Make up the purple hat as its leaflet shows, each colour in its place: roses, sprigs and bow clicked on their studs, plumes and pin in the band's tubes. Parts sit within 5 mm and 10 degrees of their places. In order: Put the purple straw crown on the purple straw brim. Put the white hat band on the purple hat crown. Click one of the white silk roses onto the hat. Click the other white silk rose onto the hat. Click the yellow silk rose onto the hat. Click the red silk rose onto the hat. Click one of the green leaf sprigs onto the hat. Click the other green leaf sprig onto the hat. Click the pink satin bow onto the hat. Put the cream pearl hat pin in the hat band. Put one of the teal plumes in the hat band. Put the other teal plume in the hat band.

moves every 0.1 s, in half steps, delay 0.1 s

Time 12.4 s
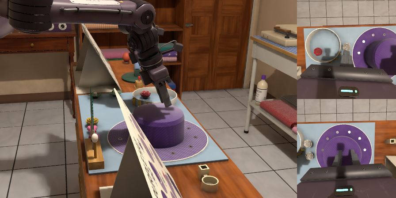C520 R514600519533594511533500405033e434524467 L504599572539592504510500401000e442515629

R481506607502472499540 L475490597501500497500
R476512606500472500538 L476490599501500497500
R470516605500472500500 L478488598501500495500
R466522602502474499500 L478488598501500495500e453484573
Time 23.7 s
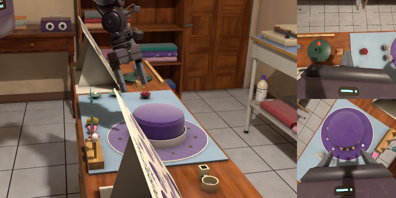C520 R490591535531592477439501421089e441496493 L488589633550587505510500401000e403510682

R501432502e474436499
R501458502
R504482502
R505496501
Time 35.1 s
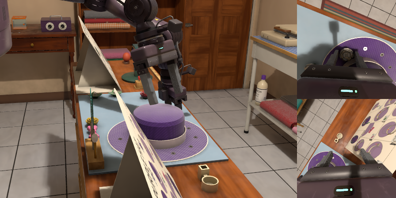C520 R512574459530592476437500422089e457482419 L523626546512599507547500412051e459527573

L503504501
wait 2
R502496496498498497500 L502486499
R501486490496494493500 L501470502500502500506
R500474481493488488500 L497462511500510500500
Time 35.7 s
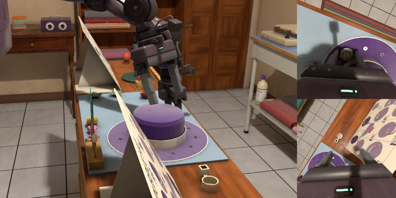C520 R512574459531592476438500422089e457481419 L523625546512599507547500412051e458526574

R500464477491486485500 L489468521500518500500e485464540
R499458472490484483500 L485480530500528500500e477468547
R500454469487482482500 L480494536498534501500
R501458471487484482500 L474500537498536501500
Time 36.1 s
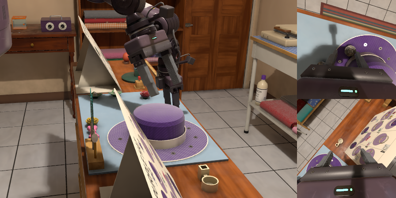C520 R511565454544586474446502416089e453475414 L521617550513599505535500406057e456520581

R501464478491486485500 L467496534500536500500
R502474485494490490500 L459496529500536500500
R503484489494494494500 L453496526500536500500
R502496496496496498500 L447496525500534500500
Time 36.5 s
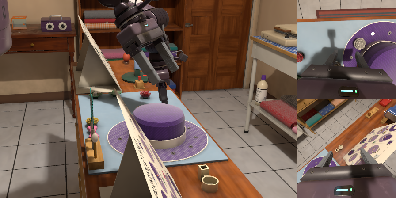C520 R510557449556578473456501410089e448470408 L513616558514599501507500400057e448517592

R503502501499498498500 L442496524501534502500
L443500521499534503500
L449506517498530501500
L465520512500520500500
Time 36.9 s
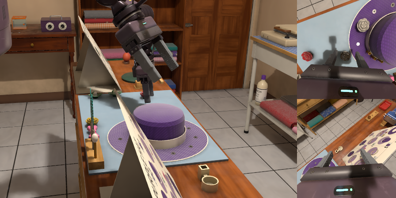C520 R510556448558577473458500409089e447470408 L500614563514599497480500402057e437515602

L485528507500510500500
L497522502
hold
hold
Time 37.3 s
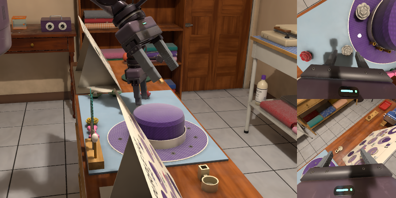C520 R510556448558577473458500409089e447470408 L495618565514599496471500404057e434516605

hold
hold
hold
R503504498
R504504495
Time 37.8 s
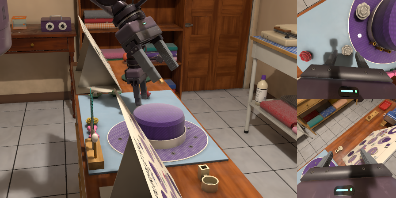C520 R510556448558577473458500409089e447470408 L495618565514599496471500404057e434516605

hold
hold
hold
L503514498
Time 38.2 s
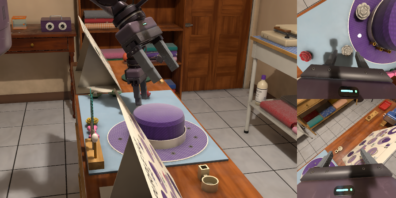C520 R510556448558577473458500409089e447470407 L495618565514599496471500404057e434516605

R503502501 L503526498
L503532498
L503532498
R503504501 L504528500
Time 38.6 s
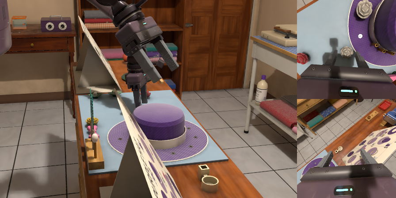C520 R510556448558577473458500409089e447470407 L495623564514599496471500404057e435518604

L503524501501500502473
L503516501
L502508499500500500500
hold
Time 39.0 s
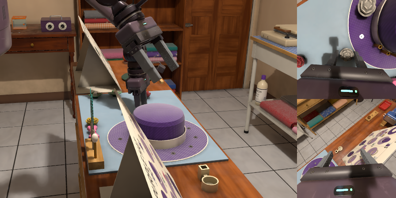C520 R511556448558577473458500409089e447470407 L495627564513599496471500404043e437519602

hold
L503504501
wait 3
L503484501
L508464498e491478508
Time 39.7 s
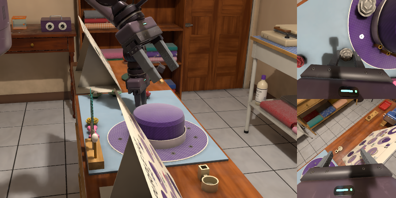C520 R510556448558577473458500409089e447470407 L495627564513599496471500404041e436520602

L533452485e510476494
L562448471e533478477
L579450461e545482463
L587450454e550482451
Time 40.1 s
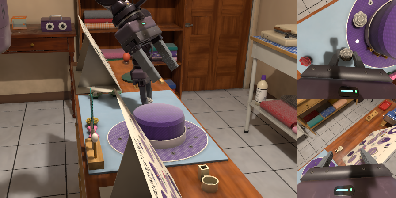C520 R510556448558577473458500409089e447470408 L502617561513599496471500404041e440515600

L587456447e554480446
L583464440
L579472430
L575482424
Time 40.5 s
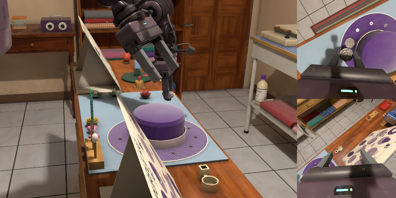C520 R511556448558577473458500409089e447470407 L520606549513599496471500404041e453512585

L571490417
L565498411
L558508406
L548516405
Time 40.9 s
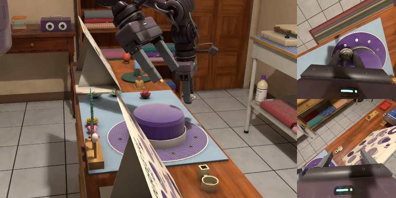C520 R511556448558577473458500409089e447470407 L535603530513599496471500404041e464514562

L525532407
L504548414
L480562433
L468568452
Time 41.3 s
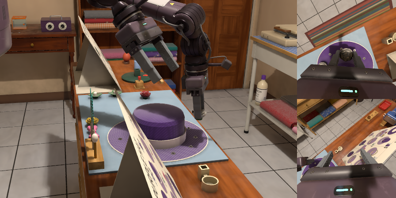C520 R511556447558577473458500409089e447470407 L540607511513599496471500404041e466520538

L477560474
L494544490
L502526496
hold
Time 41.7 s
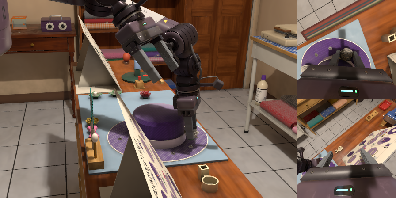C520 R510556448558577473458500409089e447470408 L534620502513599496471500404041e465526537

hold
hold
hold
hold
L507506503
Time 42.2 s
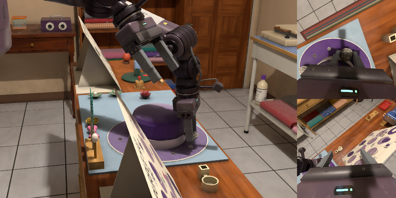C520 R510556447558577473458500409089e447470407 L534621502513599496471500404041e465527537

L508506502
hold
hold
hold
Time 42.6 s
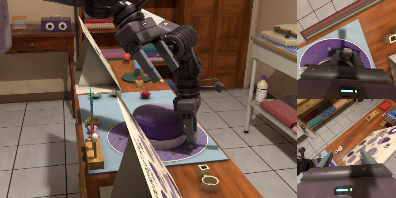C520 R510556447558577473458500409089e447470407 L534621502513599496471500404041e465527536

L505514501
L505522501
L504524500
L504520500
L504516500
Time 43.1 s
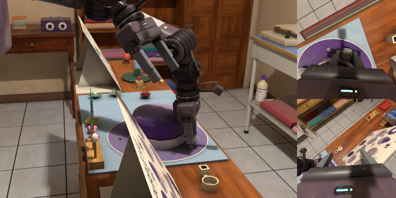C520 R510556447558577473458500409089e447470407 L534624502513599496471500404041e464529535

L507514500
L508516502
L507518500
L505522501
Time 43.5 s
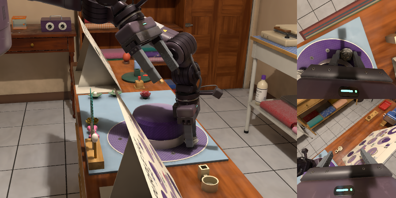C520 R510556447558577473458500409089e447470407 L534626502513599496471500404041e464530533

L505526501
hold
hold
L507516503
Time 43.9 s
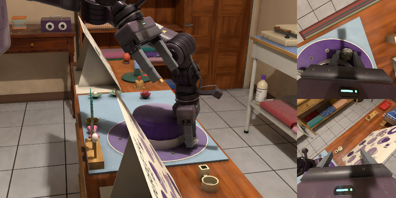C520 R510556447558577473458500409089e447470408 L534626502513599496471500404041e464531532

L505508501
L505502501
L505498501
L505496501
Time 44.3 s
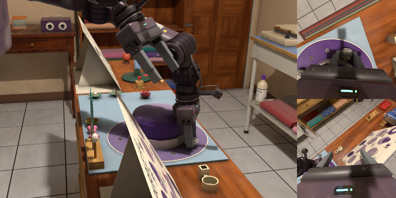C520 R511556447558577473458500409089e447470408 L534626502513599495471499404041e464530534

hold
hold
hold
L505508501
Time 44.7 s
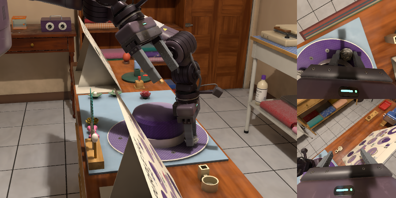C520 R510556447558577473458500409089e447470407 L534625502514599496471500404041e464529535

L505512501501500502510
L503512501
hold
L505508501
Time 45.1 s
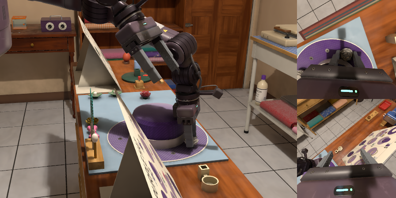C520 R511556447558577473458500409089e447470407 L534626502513599496471500404041e464530534

hold
hold
hold
hold
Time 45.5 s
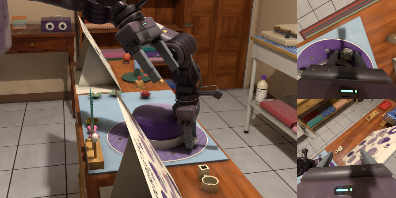C520 R510556447558577473458500409089e447470407 L534626502513599496471500404051e464530533

hold
L505488501
L505466501500500500506
L509442506500504500500
L506428513498508501500
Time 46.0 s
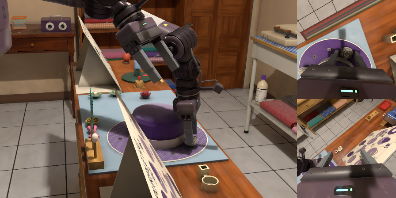C520 R511556447558577473458500409089e447470407 L534620502513599496470500404051e465527536

L490420525498514501500
L467426539501520502500
L439446546501522502500e483444618
L417470548498520501500e469458626
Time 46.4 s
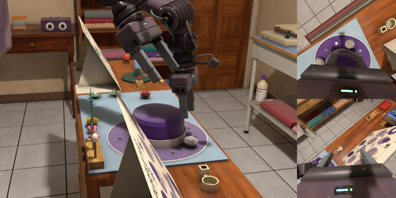C520 R511556447558577473458500409089e447470407 L529603509513599495459501409056e466515552

L405490548498518501500
L403502545499518503500
L401510542499518503500
L403510540501516502500
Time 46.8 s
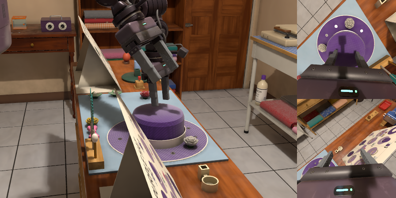C520 R510556448558577473458500409089e447469408 L508600519512599492446500416057e459510576

L400516540501516502500
L399522538499516503500
L401526537499514503500
L401530534499512503500e442504554
